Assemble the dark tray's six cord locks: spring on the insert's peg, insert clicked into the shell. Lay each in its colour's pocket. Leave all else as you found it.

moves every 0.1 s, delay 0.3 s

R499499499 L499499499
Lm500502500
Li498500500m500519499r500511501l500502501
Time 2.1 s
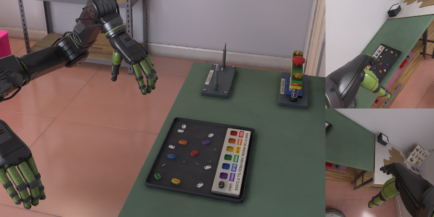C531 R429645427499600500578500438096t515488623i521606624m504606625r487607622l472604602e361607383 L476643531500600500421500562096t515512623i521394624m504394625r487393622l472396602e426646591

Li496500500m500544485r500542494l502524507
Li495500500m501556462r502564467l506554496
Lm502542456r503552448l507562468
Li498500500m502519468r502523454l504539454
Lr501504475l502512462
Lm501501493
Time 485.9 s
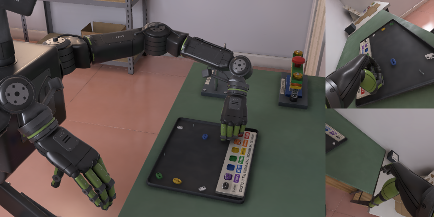C531 R461643421500600500594500466096t515488623i521606624m504606625r487607622l472604602e384626384 L546694538491600498519504598000t518460606i519447608m507456569r490459561l478460555e494637597

hold
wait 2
L500498500
hold
hold
L501499500
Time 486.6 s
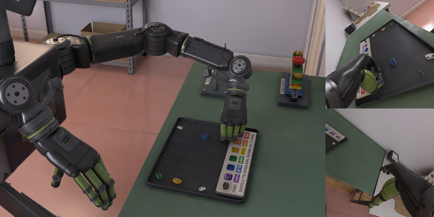C531 R461643421500600500594500466096t515488623i521606624m504606625r487607622l472604602e384626384 L546694538491600498519504598000t518460606i519447608m507456569r490459561l478460555e494637596

hold
hold
hold
hold
hold
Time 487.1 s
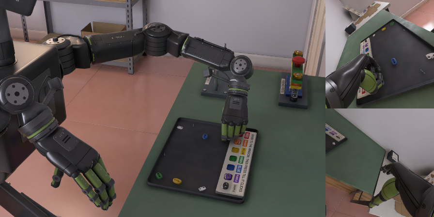C531 R461643421500600500594500466096t515488623i521606624m504606625r487607622l472604602e384626384 L547694538491600498519504598000t518460606i519447608m507456569r490459561l478460555e494637596

hold
hold
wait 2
L501499500t501496498i501505497m500500498r500500499l501500499
L502499499m500500497r500499497l500499498
Lt501495498
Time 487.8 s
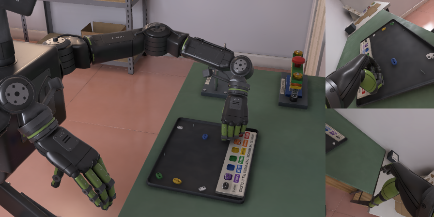C531 R461643421500600500594500466096t515488623i521606624m504606625r487607622l472604602e384626384 L547694538491600498519504598000t518460606i519447608m507456569r490459561l478460555e494637596

L501499500i500505497m500500497r500499497l500499498
Ll500499498
Lt500495497m500499498r500499498
L500499500
hold
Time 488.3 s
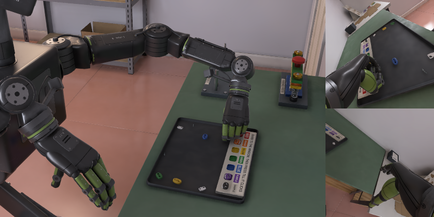C531 R461643421500600500594500466096t515488623i521606624m504606625r487607622l472604602e384626384 L548694538491600498519504598000t518460607i519447608m507456565r490458558l478459553e495638595

L499499500t500495497i501503499m500499499
L498499501
L496498501
L495498502t500496497i500502499m500501501r499500501
L494498502m500501502l501501501
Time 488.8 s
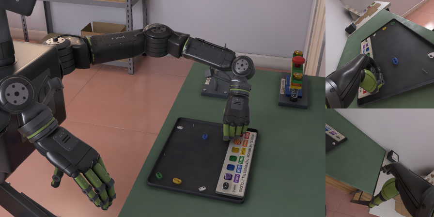C531 R461643421500600500594500466096t515488623i521606624m504606625r487607622l472604602e384626384 L548694538491600498519504598000t518460607i519448607m507455563r490457556l478458552e495638595

L495499502t500495497
L496499501
L496499501
hold
hold
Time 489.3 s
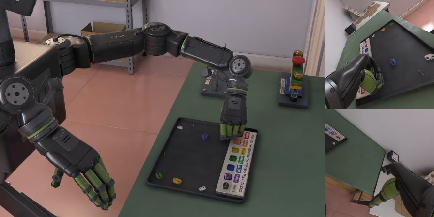C531 R461643421500600500594500466096t515488623i521606624m504606625r487607622l472604602e384626384 L545694538491600498519504598000t518460607i519448607m507456565r489457557l478459553e494637597

hold
Lt501494496
hold
Lm500500499l500500499
Lr500500499
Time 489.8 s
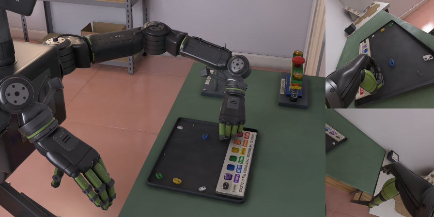C531 R461643421500600500594500466096t515488623i521606624m504606625r487607622l472604602e384626384 L545694538491600498519504598000t517460607i519448607m507456565r489457558l478459553e493637598

hold
Li500503500
Ll500499500
Lm500499499
Ll500499499
